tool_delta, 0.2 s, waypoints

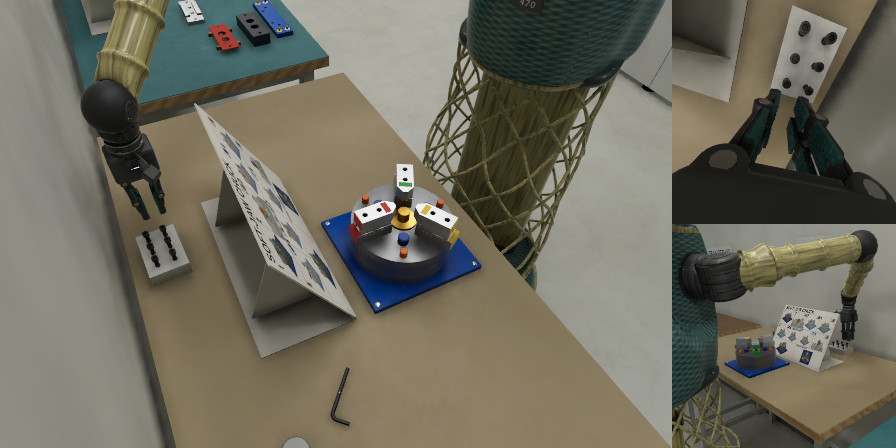R -369 725 672, 0 100 0, -87 0 -49, 21. Base. Camera 832, 1 76 65, 100 -1 0

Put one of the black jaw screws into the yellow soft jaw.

R524496520500500498500 B500500500
